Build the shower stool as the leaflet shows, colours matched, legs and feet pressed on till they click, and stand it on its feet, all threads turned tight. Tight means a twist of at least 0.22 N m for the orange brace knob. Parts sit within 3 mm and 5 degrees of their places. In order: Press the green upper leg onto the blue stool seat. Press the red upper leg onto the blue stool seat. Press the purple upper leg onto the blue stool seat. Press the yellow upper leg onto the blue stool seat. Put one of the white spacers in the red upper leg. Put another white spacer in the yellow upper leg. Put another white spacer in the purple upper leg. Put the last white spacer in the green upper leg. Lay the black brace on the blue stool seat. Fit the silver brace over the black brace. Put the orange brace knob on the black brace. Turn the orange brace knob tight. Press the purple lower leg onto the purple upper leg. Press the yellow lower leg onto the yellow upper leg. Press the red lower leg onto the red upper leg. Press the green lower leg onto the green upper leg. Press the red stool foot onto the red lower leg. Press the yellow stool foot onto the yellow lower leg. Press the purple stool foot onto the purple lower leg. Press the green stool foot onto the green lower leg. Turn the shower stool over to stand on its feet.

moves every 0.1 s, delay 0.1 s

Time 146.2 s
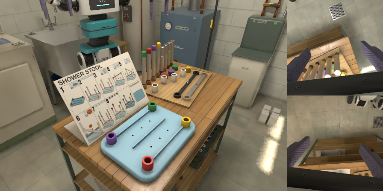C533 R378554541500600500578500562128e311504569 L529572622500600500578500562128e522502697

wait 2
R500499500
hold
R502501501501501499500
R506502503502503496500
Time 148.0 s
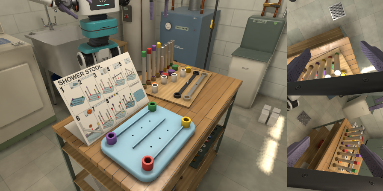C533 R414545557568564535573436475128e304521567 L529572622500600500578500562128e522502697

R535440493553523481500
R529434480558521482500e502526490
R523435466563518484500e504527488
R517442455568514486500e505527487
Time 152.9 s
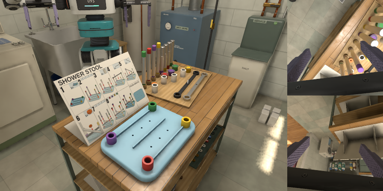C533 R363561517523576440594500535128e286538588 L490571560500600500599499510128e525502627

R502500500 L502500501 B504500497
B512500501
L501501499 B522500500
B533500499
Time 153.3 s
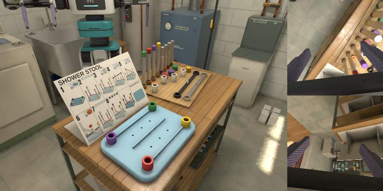C533 R361561516521576439594500533128e285538588 L489571557500600500600500508128e525502622

B543500499
B551500499
B557500499
B562500499
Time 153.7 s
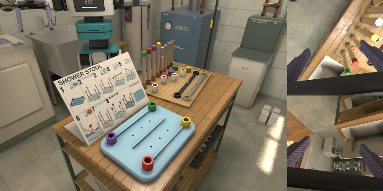C533 R362561498521576439594500533128e286538571 L490571539500600500600500508128e526502604

B565500499
B566500499
R500500499500499500500 B566500499
R500500500 B564500499
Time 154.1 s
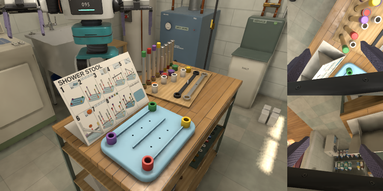C533 R364561470521577439595500532128e288538543 L492572510500600500600500508128e528502576

B559500499
B553500499
B546500499
B538500499
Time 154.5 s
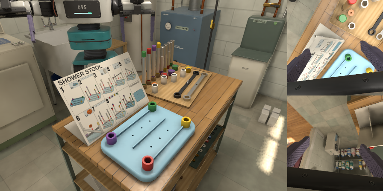C533 R365561443521577439594500533128e290538517 L494572483500600500600500507128e530502549

B529500500
B518500500
B508500500
B501500503
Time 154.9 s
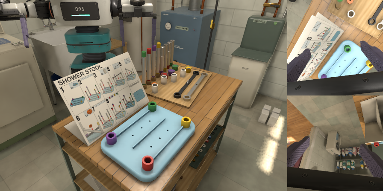C533 R366562430521577439594500533128e290538504 L494572469500600501600500507128e531502535

B499500510
L500500500 B500500518
B501500526
R501500499 B501500533
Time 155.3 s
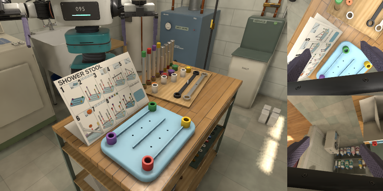C533 R370561429523576440593500536128e292538501 L497571472500600500600500510128e532502539

R501500500 L501500501 B500500540
B500500546
B500500552
R501500500 B500500558
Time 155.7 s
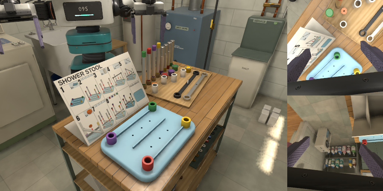C533 R387561425530576443589500546128e301538487 L508571483500600500598500522128e534502554

B500500564
B500500569
B500500573
L500500501 B500500576
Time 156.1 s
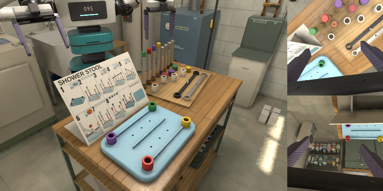C533 R415561423540577450578500563128e319538467 L523571504500600500592500540128e535502578

B500500578
B500500580
R501500500 B500500582
B500500583
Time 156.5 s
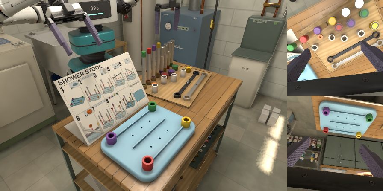C533 R450561429551577461561500579128e346538449 L535572533500600500580500561128e529502608

B500500582
B500500581
B500500580
B500500578
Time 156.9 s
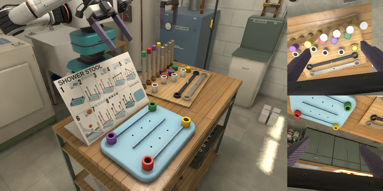C533 R484561443559577475539500592128e379538437 L540572565500600500562500579128e516502636

B500500575
B500500571
R499499500 B500500566
B500500561
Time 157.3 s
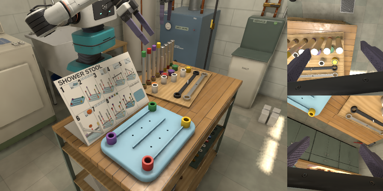C533 R511561464563577489517500599128e410538433 L538572595500600500542500591128e498502659

B500500556
R500500499 B500500550
L501500499 B500500544
B500500537
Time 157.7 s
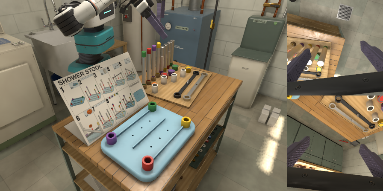C533 R527561483564577500500500600128e433538435 L531572617500600500526500597128e481502673

B500500530
R499500499 B500500522
B500500514
R499500499 L500500499 B500500507
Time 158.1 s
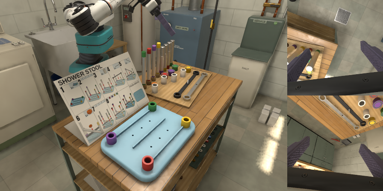C533 R535561494564577506490500600128e446538438 L526572628500600500516500599128e471502679

hold
hold
hold
hold
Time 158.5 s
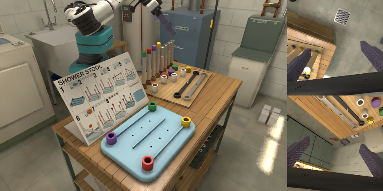C533 R536561495564576507489500599128e447538438 L526572629500600500515500599128e470502679

R492502499500499501460
R483504499500497502460
R476505499500492503460
R471507499499488505500
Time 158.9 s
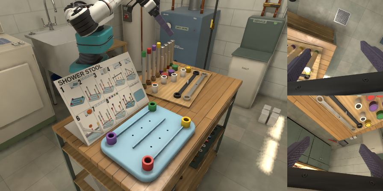C533 R531562495562578509485500599128e444539437 L526572629500600500515500599128e470502679

R467510499498485507500
R465512499498484509460
R465513499497483509460
R465515500497483508473
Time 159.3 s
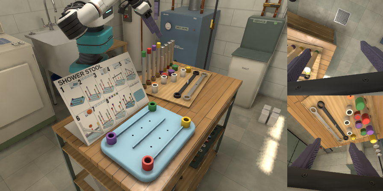C533 R516566495551584520463500593063e435540433 L526572629500600500515500599128e470502679

R466519500496483507500
R468522501496483507500
R472525502495483507500
R476527503495484507500
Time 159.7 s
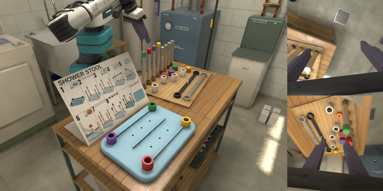C533 R502575495536590526440500580046e426542431 L525572629500600500515500599128e470502679

R482527504495486506500
R489526505496489505500
R496522505498493503500
R501517504
